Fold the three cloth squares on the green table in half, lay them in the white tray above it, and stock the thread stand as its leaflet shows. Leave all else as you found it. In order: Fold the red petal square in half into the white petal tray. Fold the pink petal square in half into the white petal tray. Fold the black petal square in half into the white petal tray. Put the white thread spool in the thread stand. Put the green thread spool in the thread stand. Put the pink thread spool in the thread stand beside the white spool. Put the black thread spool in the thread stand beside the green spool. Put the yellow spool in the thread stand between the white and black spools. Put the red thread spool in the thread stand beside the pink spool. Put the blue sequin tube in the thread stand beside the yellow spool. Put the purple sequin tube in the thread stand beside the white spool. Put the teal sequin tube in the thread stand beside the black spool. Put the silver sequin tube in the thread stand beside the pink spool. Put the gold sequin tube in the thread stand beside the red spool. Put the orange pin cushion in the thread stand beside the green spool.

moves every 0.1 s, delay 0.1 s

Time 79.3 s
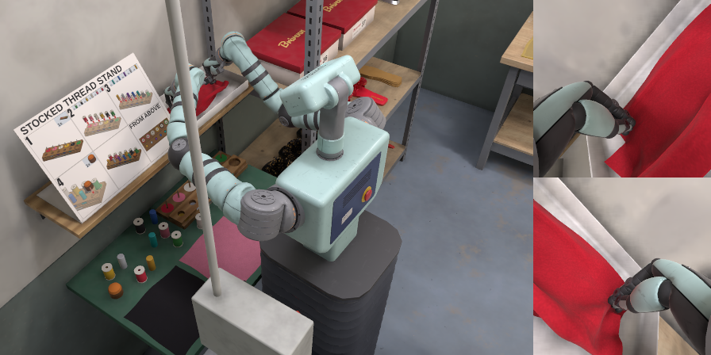C545 R443782645497600503420496560000t512539604i518538604m504538605e512785601 L416782607496600503579505438000t511461604i518460605m504463605e437752517

R500499500499500499500 L501499499499500499500
R500495500 L500495499
R500491499499500499500t504525487i496484491 L501491499499500499500t505477487i498515492
R500488498498500498500t503512494i498494497m499501499 L503489498499500498500t503489494i499504497m500498499
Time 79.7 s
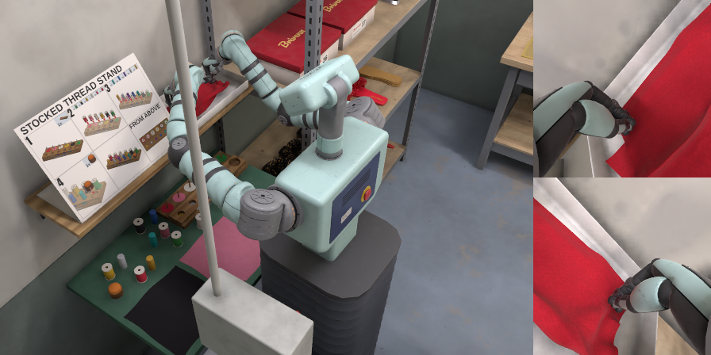C545 R443781646498600502420497560000t512540604i518538604m504538605e511784601 L415781607497600502579503438000t511461604i518460605m504463605e437751517

R500489497498500497500t501486501i500514502m499521502 L505489496498500497500t501514501i501483502m499477503
R499491497t501468501i500530501m499533501 L504491496t501528502i501474501m499466502
R499494498499500499500t502470502i500529501m499528502 L503494497499500499500t500534502i501476500m500467502
Rt501476500i499522499m501515499 Lt500524500i499481499m500483498
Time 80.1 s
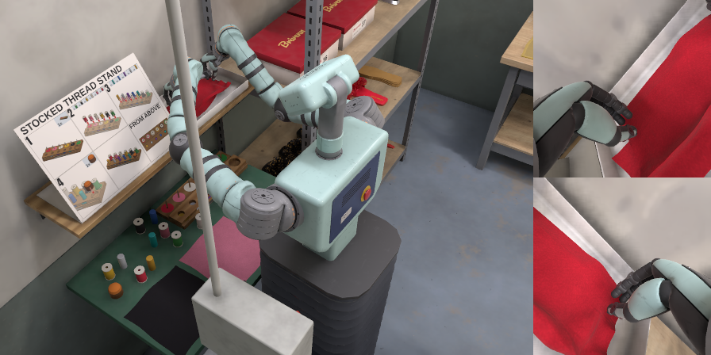C545 R442778646501600499420501560024t512523606i519557606m503561607e509779602 L417777606500600499579499438024t513476605i519441607m503438607e439748518

Rm501507499 L501499498500500499500m500494498
Rm501504499
hold
hold
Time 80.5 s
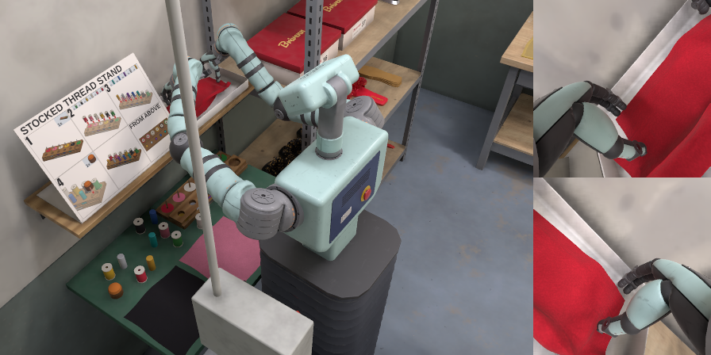C545 R442777646501600499420502560053t513507605i517572605m504572606e509778602 L417777606501600499579498438053t513493604i518428605m503428605e439748519

hold
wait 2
R501500498 L500500498
R502501498 L500501498
R502502497 L500502498
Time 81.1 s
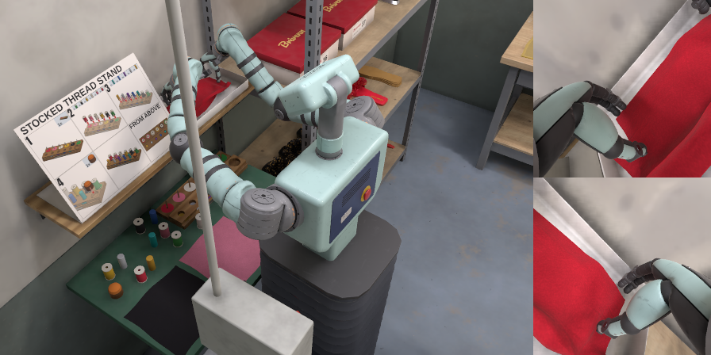C545 R442778646501600499420502560054t513506605i517573605m504572606e509779602 L417778606501600499579498438054t513494604i518427605m503428605e439748519

R503503497 L500504497
R504504497 L499505497
R504505497 L499505497
R503506498 L500505498
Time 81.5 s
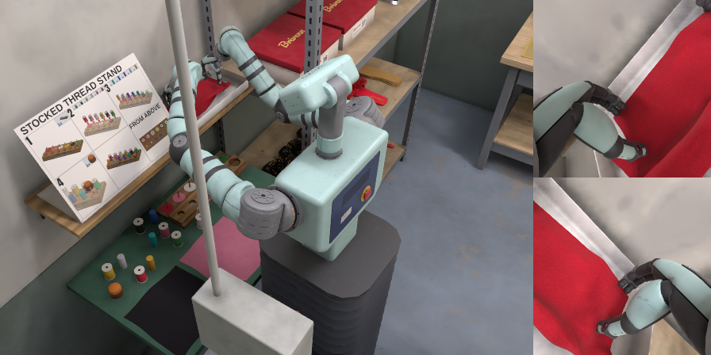C545 R443780645501600499420502560054t513506605i517573605m504572606e510781601 L416780606501600499579498438054t513494604i518427605m503428605e438749518

R503505498 L499505498
R503503498 L500503498
R502503498 L500502497
hold
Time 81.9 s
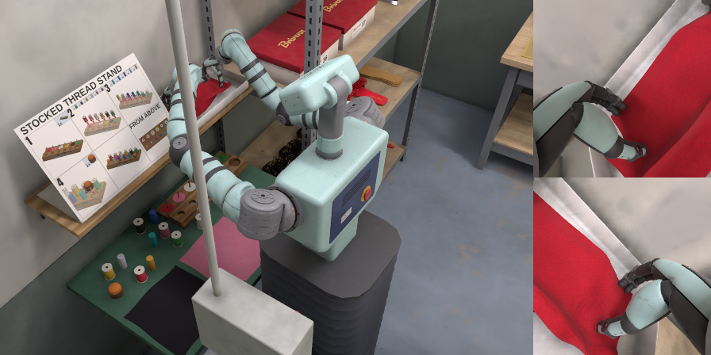C545 R444782645501600499420501560054t513506605i517573605m504573605e511783601 L416782606501600499579498438053t513494604i518427605m503428605e438751518

hold
Ri501499500
Rt500503500i500496500m500498500 L500502499m500499501
Rt500511499i500491500m500496500 Lt500496500i500503500m500502500
Rt501524496i500483499m500491499 Lt500492500i500505500
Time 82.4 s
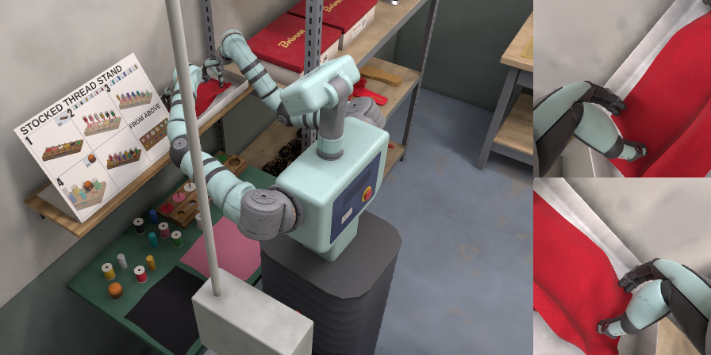C545 R444782645500600499420501560053t513507605i518572605m504573605e511783601 L416782606501600499579499438054t513494604i518427605m503428605e438751518

Rt503536490i499475496m500486498 Lt501477497i500514499m500507499
Rt502529491i499478495m500486498 Lt503466491i499523496m500512498
Rt501515495i500487497m500490499 Lt503466488i499526494m500515497
Rt500498501i500498499m500498500 Lt502478491m500513498
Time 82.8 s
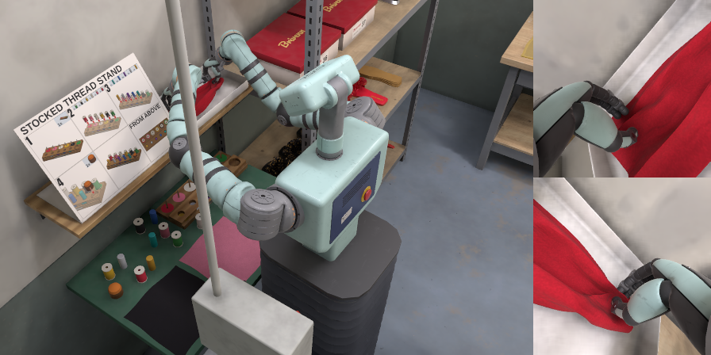C545 R444782645501600499420501560003t515539598i517552603m504557603e511784601 L416782606501600499579499438014t514467600i517444603m503437603e438751518

Rt498485505i501506502m500505502 Lt500496500i500507499m500508500
Rt498477506i500512503m500508503 Lt499504504i501502501m500503502
Rt498479505i501514503m500509503 Lt499507505i501500502m500500502
Rt499487502i500514502m500508502 Lt499507503m500500501
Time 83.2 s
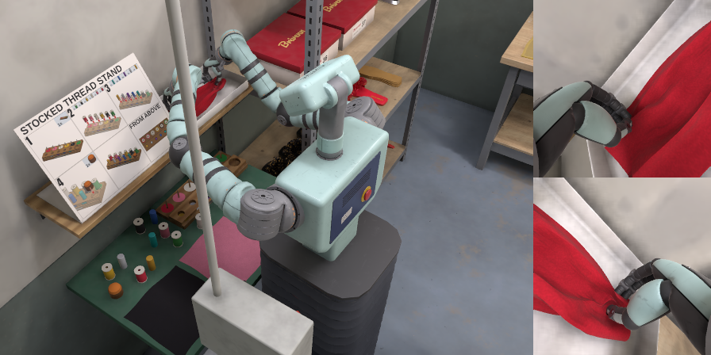C545 R444782645501600499420501560023t513523604i517556604m504560605e511783601 L416782606501600499579498438000t514461600i517450603m503447603e438751518

Ri500511501m500506501 Lt499506502m500501501
Ri500509501 Lt499504502
Ri501506500m499504500 Lt499504502i500498501m500500501
Lt500503501
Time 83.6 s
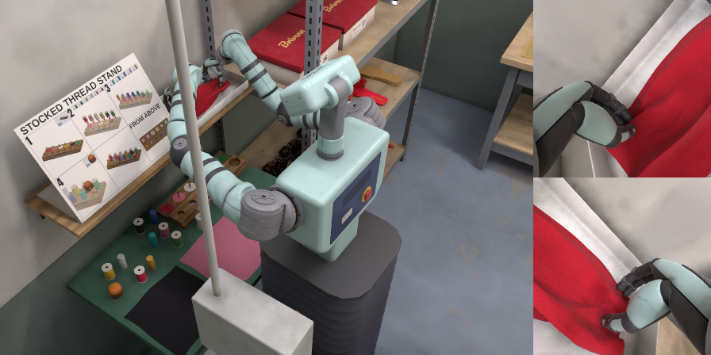C545 R444782644501600499420501560039t512514605i517567606m504566605e511783601 L416782605501600499579498438006t513468603i517450604m503448604e438751518

Rt500504500i500499500m500498500 Lt500503501
Ri500496500m500496500 Lt500505501i500496501m500497501
Ri500495500m500495500 Lt500510501i500492501m500494501
Ri500495500m500495500 Lt500512501i500490501m500492501
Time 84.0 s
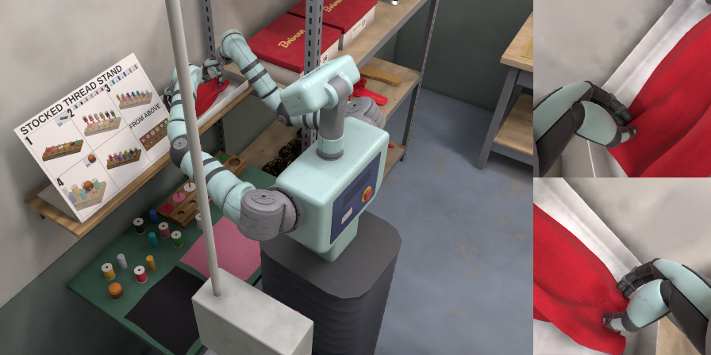C545 R444782645500600499420501560036t512517605i518567605m503565605e511783601 L416782606501600499579498438009t513470603i517449604m503447604e438751518

Ri500495500 Lt500512501i500490501m500492501
Rt501507499 Lt499510501i500492501m500493501
Rt502521494i500487497m500494498 Lt499507501m500494501
Rt503532488i499480494m500490496 Lt500505501i501495501
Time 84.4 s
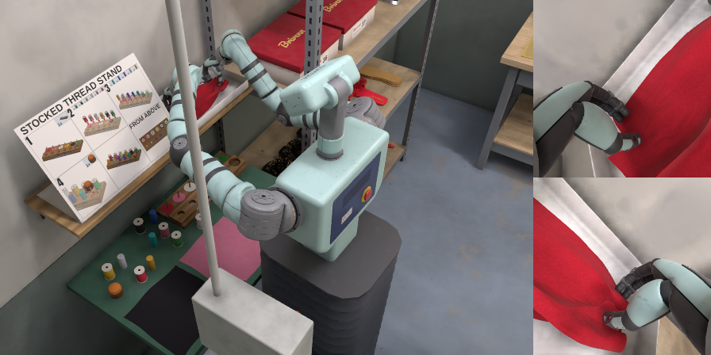C545 R444782645501600499420501560028t513521604i518562605m503561605e511783601 L416782606501600499579498438029t513482604i517440605m504440605e438751518

Rt503528488i499480494m501489497 Lt500498501i501500501m500500501
Rt502518491i499486496m501491498 Lt501492499i500503500m500501500
Rt502511495i500489497m500494499 Lt502478494i499512497m500507499
Rt501507498i500492498m500496500 Lt504466485i499522492m500512496
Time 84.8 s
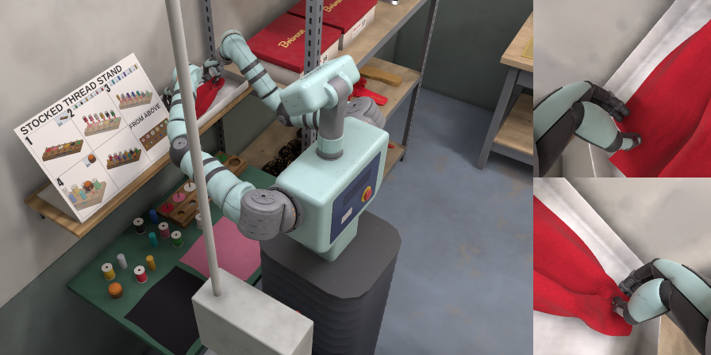C545 R444782645501600499420501560000t514539599i517551603m504552603e511784601 L416782606501600499579498438025t513478605i518441605m504440605e438751518

Rt500503500i500495499m500498500 Lt503470486i499520493m500511496
Rt500500501i500497500m500498500 Lt501487494i500509497m500506498
Rt499497502i500499500m500499500 Lt500496500i500505499m500500501
Rt499496502i500500501m500500501 Lt500501501i501503500m500498502
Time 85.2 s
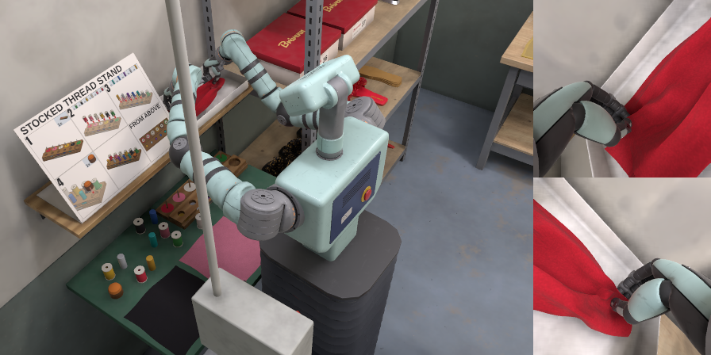C545 R444782645501600499420501560001t514537601i517550604m504551604e511783601 L416782606501600499579498438000t514460599i517451603m504452601e438751518

Rt499496502i500501501 Lt500504502i500502500m500498502
Rt500496502i501502501 Lt499505503i500501501
Lt499506503i500499501m500499501
Rt500497501 Lt500505502
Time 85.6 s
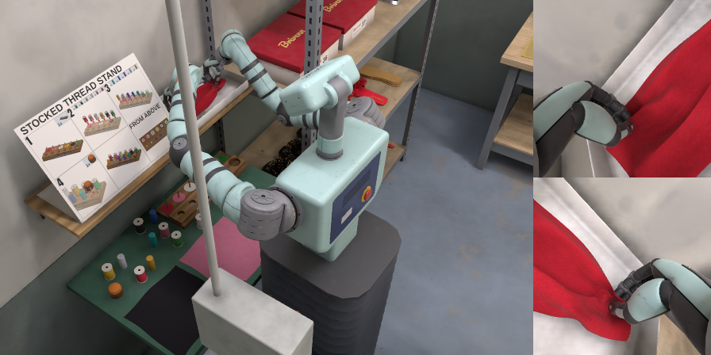C545 R444782645501600499420501560005t513533603i517550604m504551604e511783601 L416782606501600499579498438001t513464602i517451604m504450603e438751518

R501502499500500499500
Ri500502501 Lt500503501m500499501
Rt500498501i500502501 Lt500503501i500498501
R500502499t500500501 Lt500501501
R500501499t501507497i500497499m500497499 L500500499t501494498i500503499m500501500
Rt502516494i499491497m500494498 Lt502486495i500508497m500504499
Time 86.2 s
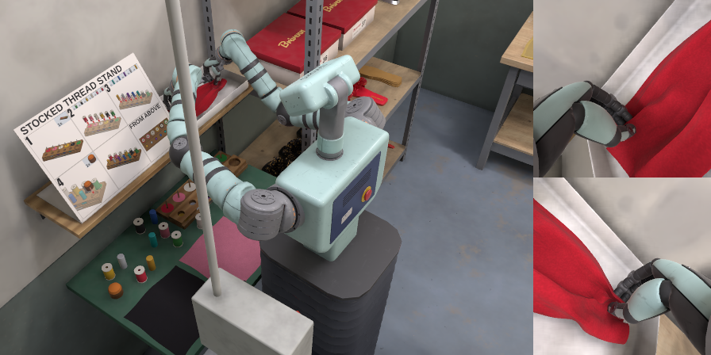C545 R444782645501600499420502560007t513532604i518551604m504551605e511783601 L416782606501600499579498438004t513467603i517451604m504449604e438751518

Rt502520490i499487495m500492497 L500500499t502482492i500512495m500506498
R501500499 Lm500505498
Lt502484493
Rt502516493 Li499511496
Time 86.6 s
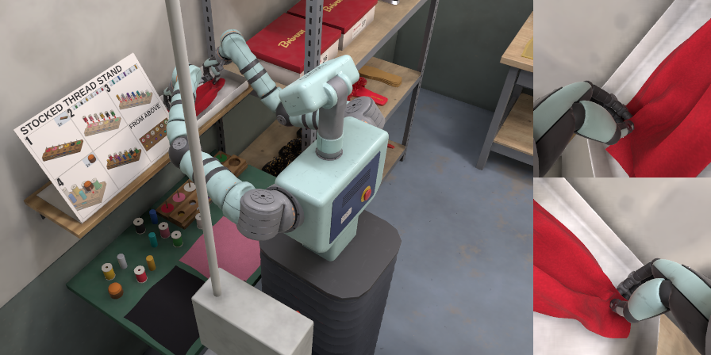C545 R444782645502600499420502560000t514536602i517549604m504549604e510783601 L416782606501600499579498438000t514463602i518453604m504455602e438751518

Lm500502500
L501499499t502484492i499513495m500503499
R501498499t502517492i500488495 L501498499
R501496499501500501500 L501496499501500501500
R501493499i500487495 L501493499501500502500
R501491498501500502500 L501490498501500502500
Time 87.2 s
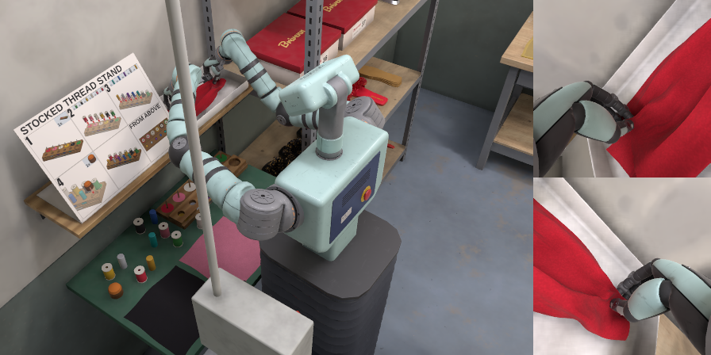C545 R444782645501600499420501560000t514537602i517550604m503549604e511783601 L416782606501600499579499438000t514462602i519453604m503455602e438751518

R501489498501500502500 L501489497501500502500
R501488497502501502500m500493498 L502489497502500502500
R501487497503501503500 L502488497503500503500m501503499
R501486497503500504500 L501486497503501504500e496494496
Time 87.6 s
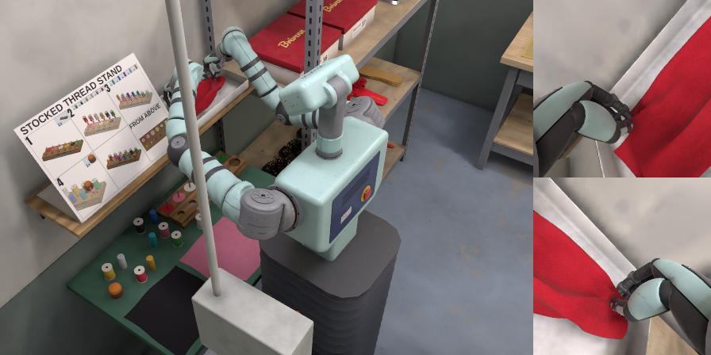C545 R444778645498600501420498560000t514537602i518549604m503549604e510783601 L416778606498600501579502438000t514462602i519453604m503455602e437749517

R500484497504500505500m501493497 L501484497504501505500e494492492
R500482497505501507500 L501482496505501506500m500503499e493495491
R501482497505501507500 L501481496506501507500t501484492
R501481497506501507500 L501481496506501507500
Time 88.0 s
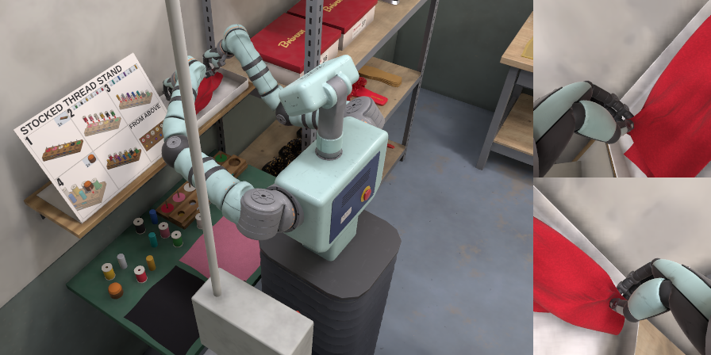C545 R444772644490599508421488560000t514536602i518550604m504549605e510783601 L416772605490599508577512438000t514462602i519453604m504456603e434747514

R500482497506502507500 L502482496505501507500
R500481496505501508500 L501482496505501507500i497513495
R500481497505501508500 L501482496506502507500
R500482497505501507500 L501482496506501507500
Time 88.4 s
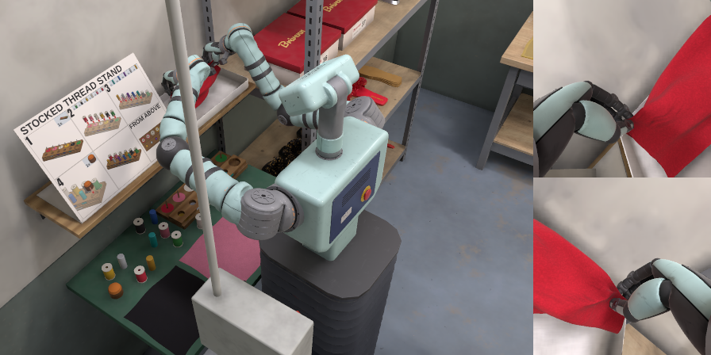C545 R443764644480597516424474560000t514537602i518550604m504549605e511784601 L416764605480597516574526438000t514461602i519453604m504456603e431745511

R500483497505501507500 L501483497505501507500i499513494m500503499
R500485497505501506500 L501485497504501506500t503483492
R501489497504501504500 L502489497504501504500m500503499
R501493498 L501494498
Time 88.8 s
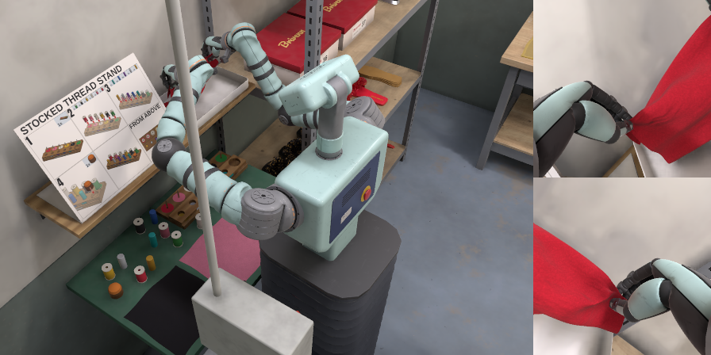C545 R443757644471593524429462559000t514537602i518550604m504549605e512784602 L416757604471593524570538439000t512461602i516454604m504456603e429744508

Ri499486495 L501497499501500501500i500514494
R501498499500500501500
R501498499t501517492 Li501514494m500504499
Rt501518492i499486494
